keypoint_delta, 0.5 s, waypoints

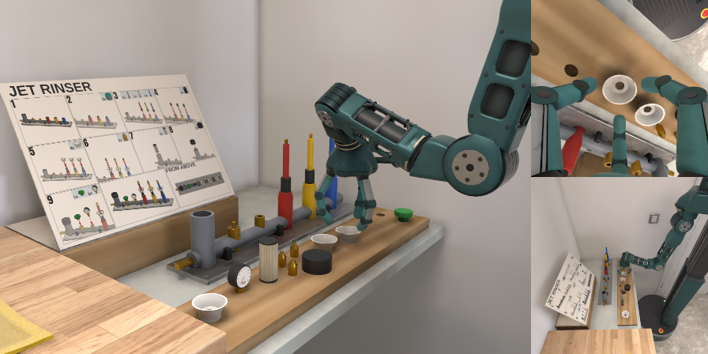R 171 331 965, 0 100 0, -57 0 -82, 64, tips 0 -40 152, 34 20 152, -35 20 152. Base. Camera 382, 0 25 97, 100 0 0

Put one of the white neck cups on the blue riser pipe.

R500532501498499496503499503t500501500i500500500m500500500 B500500500
